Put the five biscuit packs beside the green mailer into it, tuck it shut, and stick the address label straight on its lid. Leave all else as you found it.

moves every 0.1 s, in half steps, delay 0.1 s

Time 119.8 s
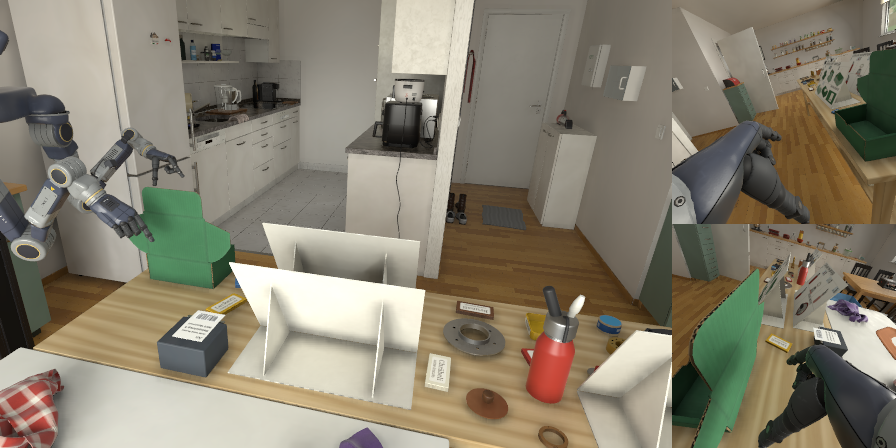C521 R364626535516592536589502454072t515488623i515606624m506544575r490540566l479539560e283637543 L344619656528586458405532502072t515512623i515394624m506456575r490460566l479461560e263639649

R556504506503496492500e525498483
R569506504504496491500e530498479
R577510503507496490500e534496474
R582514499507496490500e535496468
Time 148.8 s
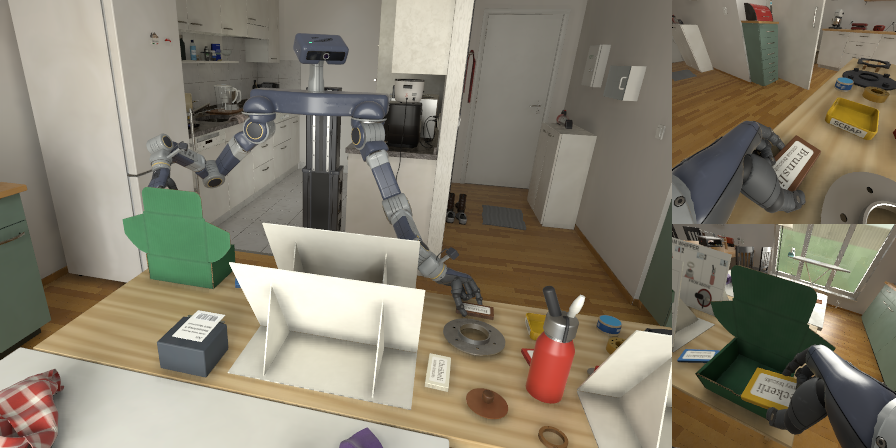C521 R371625592541591491479500402033t516514624i514578625m506545562r490543556l478541551e380620683 L608672520539580453423501437045t517495624i515414625m506456575r490460566l479461560e561626603

Lt499488500i501515500m500500497r500500497l500500497
Lt499482499i501520498
Li501516498m500500497r500500497l501500497
Lt499481498i501517497m500500497r500500497l501499497
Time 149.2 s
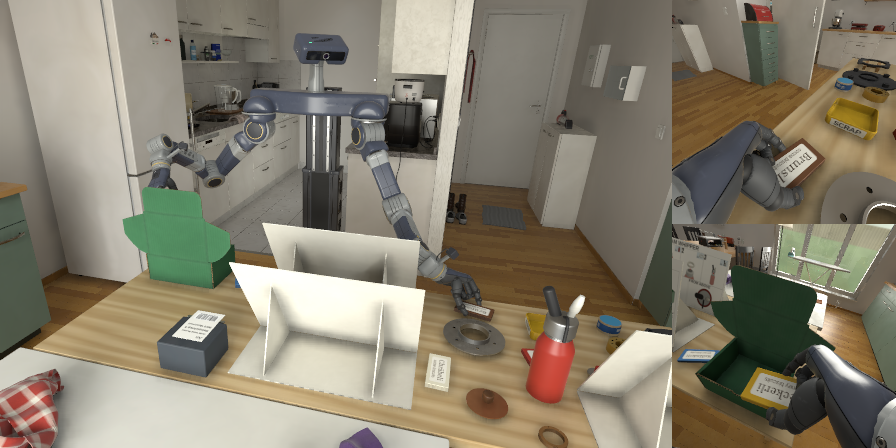C521 R371625592541591491479500402033t516514624i514578625m506545562r490543556l478541551e380620683 L608672520539580453423501437037t517490624i516420625m506456572r490460564l479461557e561626603

Li501517498m500500497r500500497
Lm500500497r500500497l500500498
Lm500500497r500500497l500500498
hold
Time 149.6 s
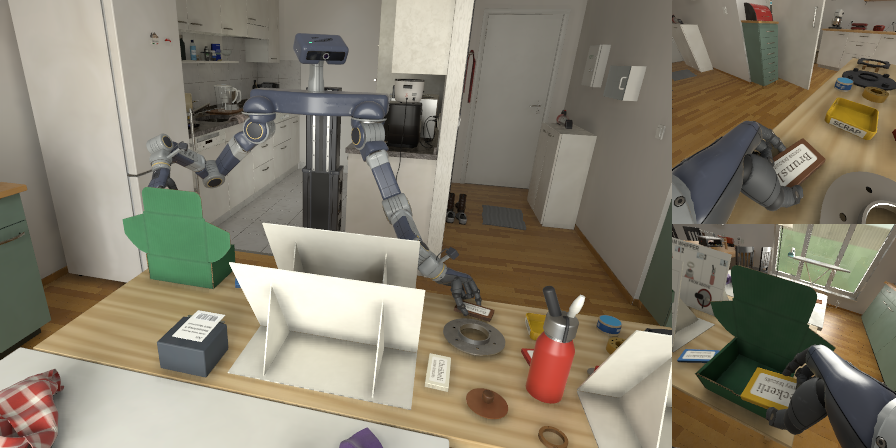C521 R371625592541591491479500402033t516514624i514578625m506545562r490543556l478541551e380620683 L608672520539580453422500437035t517489624i516421625m506456569r491460560l479460554e561626603

Li501518497m500500497r500499498l500499498
hold
Lm500500497
Lt500482498m500499498r499499499l500499499
R506500499 L501504503
R518510483 L501492503
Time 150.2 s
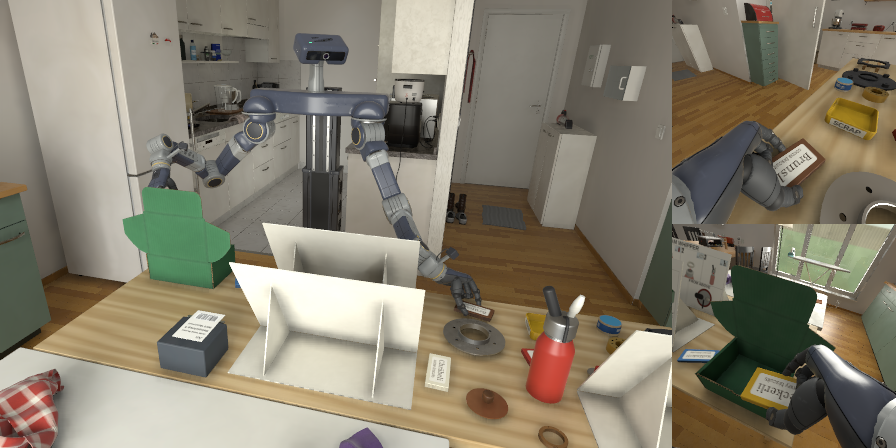C521 R371625592541591491479500402033t516514624i514578625m506545562r490543556l478541551e380620683 L608672520539580453423500437036t517489624i516421625m506456563r490459557l479459552e561626603

R535522465500502500500 L501478503r500498499
R549532451 L501462503e512496503
R558540440500502500500 L501452503
R562542435499504502500 L502444501
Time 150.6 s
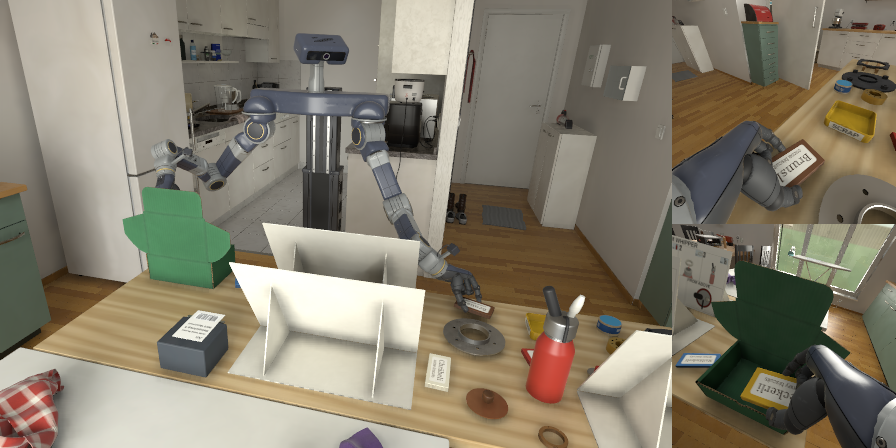C521 R378630585541591491478500402033t516514624i514578625m506545562r490543556l478541551e381623679 L607668520538580454423500437036t516489624i515421625m506455563r490457556l478458551e562625604

R559540438 L501444503
R546530451e506508473 L501452503
R530520469500502500500 L501466503
R514510485 L501482503
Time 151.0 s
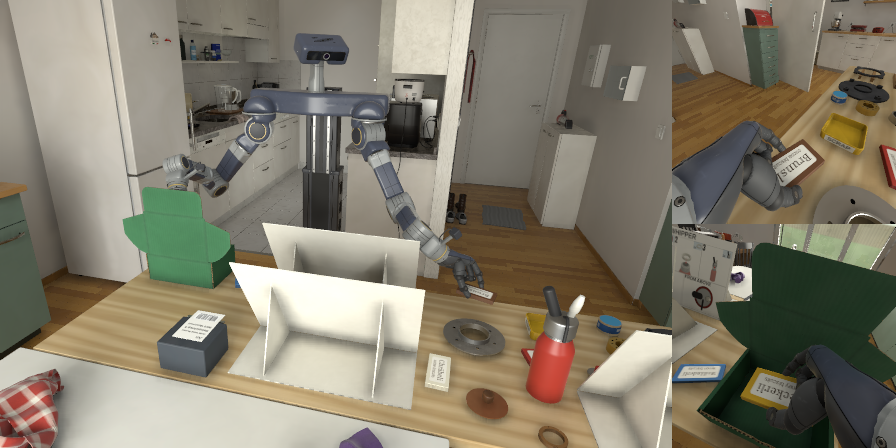C521 R390638571541591491477500403033t516514624i514578625m506545562r490543556l478541551e384626672 L608656520538580454423500437036t516489624i515421625m506455563r490457556l478458551e564624604

hold
hold
L500498500
R501502503
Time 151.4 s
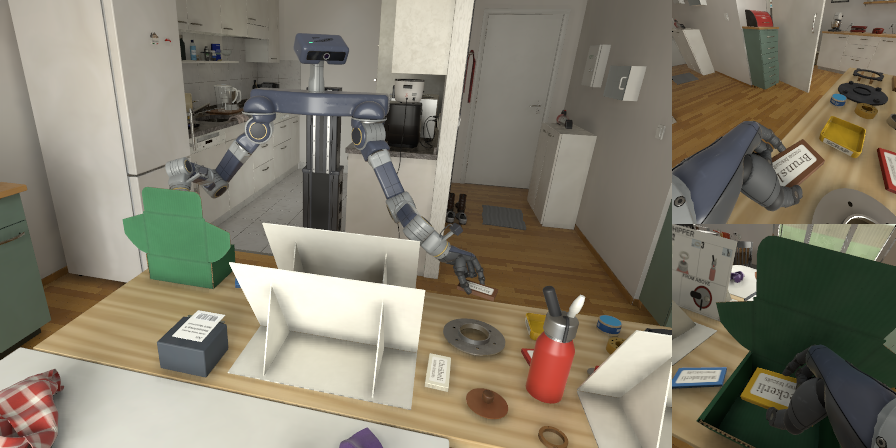C521 R392640569541591490476500403033t516514624i514578625m506545562r490543556l478541551e385627670 L608654520538580454423500437036t516489624i515421625m506455563r490457556l478458551e564624603

R500520500
R498540496
R498562492498498499500
R498578489e523518501
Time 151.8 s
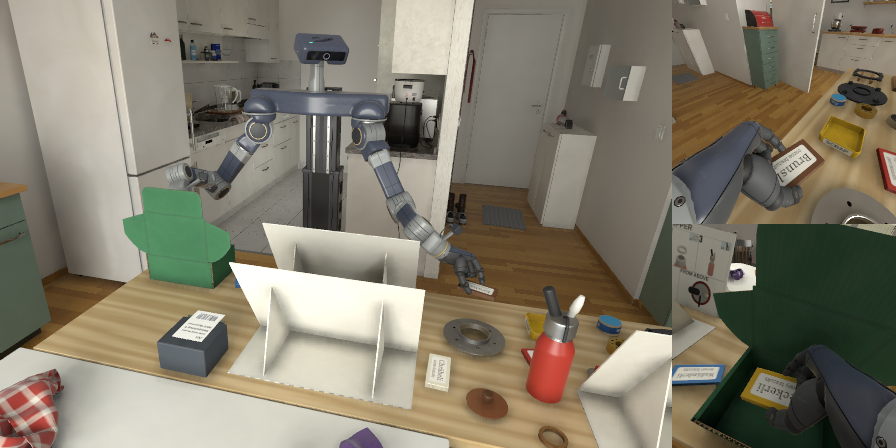C521 R392646568541591490476500403033t516514624i514578625m506545562r490543556l478541551e387628671 L608654520538580454423500437036t516489624i515421625m506455563r490457556l478458551e564624603

R498580492
R498574499
R501560503 Lt502482498
R501548503
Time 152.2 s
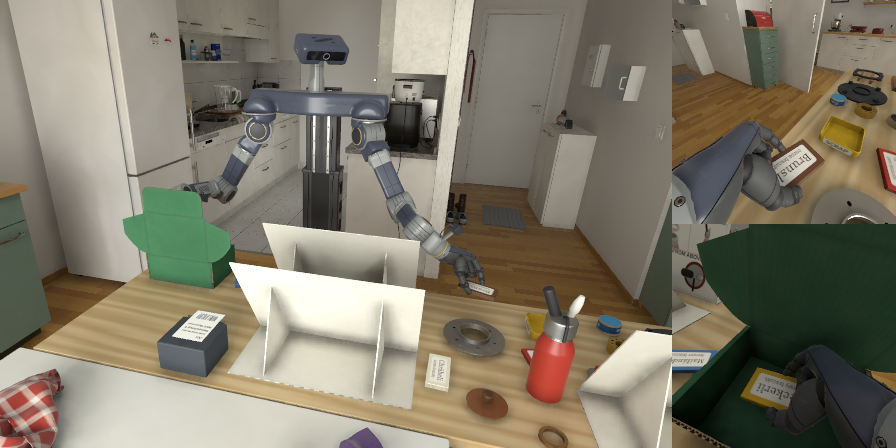C521 R392664567542590490477500403033t516514624i514578625m506545562r490543556l478541551e393633671 L608654520538580454423500437036t516489624i515421625m506455563r490457556l478458551e564624603

R500536500
R502526501
R501512503
hold
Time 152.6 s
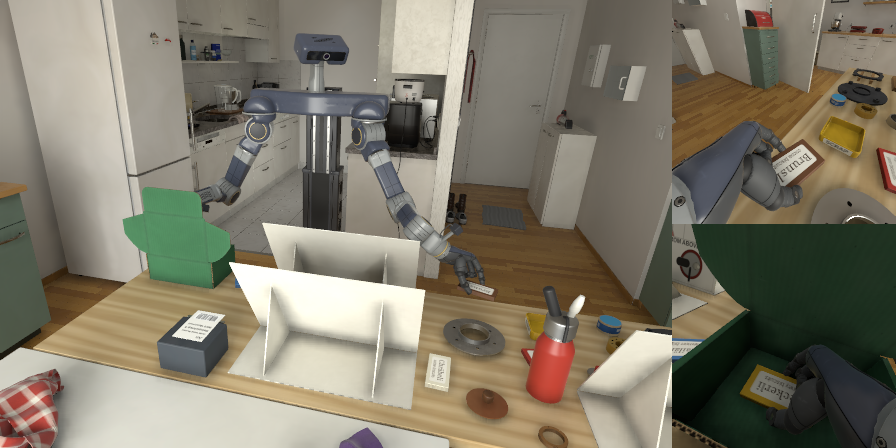C521 R392671566541590490477500403033t516514624i515578625m506545562r490543556l478541551e396635672 L608654520538580454423500437036t516489624i515421625m506455563r490457556l478458551e564624603

Rt499518497
hold
Rt500514498i502486498 L497498505
R501502503502498501500t500505500i501495500 L477496516500506500500
R501500503t500499500i500501500 L456494531500514500500
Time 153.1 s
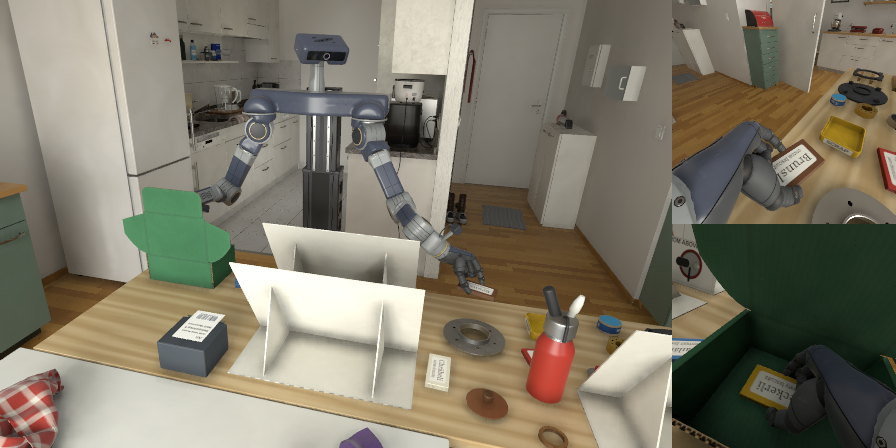C521 R392671566541591490477500403033t516513624i515578625m506545562r490543556l478541551e397635672 L607654520538580454422500437036t516489624i515421625m506455563r490457556l478458551e564624603

R501494503t500498500i500502500 L434494546501520498500
R499484502t500497500i500504500 L422494554501524498500e483544566
R500472500t500496500i500504500 L415494557503526499500e480540568
R502466501t500493500i500508500m500499505r500498504l500500503 L415494557503526499500e472536565
